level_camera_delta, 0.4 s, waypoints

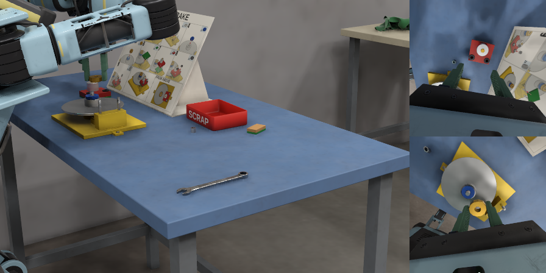R -299 400 1769, 0 100 1, 99 0 -11, 36. L -348 400 2019, 0 100 1, 84 -1 54, 63. Base. Camera 533, -1 31 95, 100 2 0

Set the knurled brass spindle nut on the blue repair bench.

R549499429500599501491 L512500413500500500500 B500500500
